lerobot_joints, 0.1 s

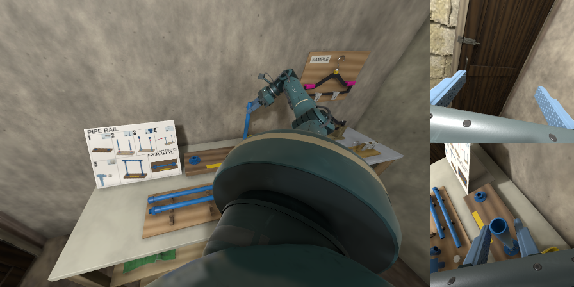R joints -46 76 79 44 -77 95 -77, 268 -755 1147, 66 23 -71, 36 -93 3, 38. L joints 1 66 48 129 52 -68 -146, 430 471 1386, 98 18 -7, 19 -98 11, 110. Torso joints 498. Base. Head -60 37. Camera 73 -76 1441, 40 -69 -60, -87 -50 0
{"right_j1.pos": -46.2, "right_j2.pos": 75.9, "right_j3.pos": 79.5, "right_j4.pos": 44.4, "right_j5.pos": -76.7, "right_j6.pos": 94.8, "right_j7.pos": -76.6, "right_grip.pos": 34, "left_j1.pos": 0.9, "left_j2.pos": 66.2, "left_j3.pos": 47.9, "left_j4.pos": 129.2, "left_j5.pos": 52.0, "left_j6.pos": -67.7, "left_j7.pos": -145.7, "left_grip.pos": 100, "t1.pos": 498.0, "forward.pos": 0.0, "left.pos": 0.0, "turn_left.pos": 0.0, "pan.pos": -60.0, "tilt.pos": 36.6}

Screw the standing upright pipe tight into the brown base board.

{"right_j1.pos": -50.1, "right_j2.pos": 82.9, "right_j3.pos": 80.8, "right_j4.pos": 40.5, "right_j5.pos": -84.5, "right_j6.pos": 100.4, "right_j7.pos": -79.9, "right_grip.pos": 34, "left_j1.pos": 0.9, "left_j2.pos": 66.2, "left_j3.pos": 47.9, "left_j4.pos": 129.2, "left_j5.pos": 52.0, "left_j6.pos": -67.7, "left_j7.pos": -145.7, "left_grip.pos": 100, "t1.pos": 497.9, "forward.pos": -0.2, "left.pos": -0.1, "turn_left.pos": 0.0, "pan.pos": -59.8, "tilt.pos": 36.7}
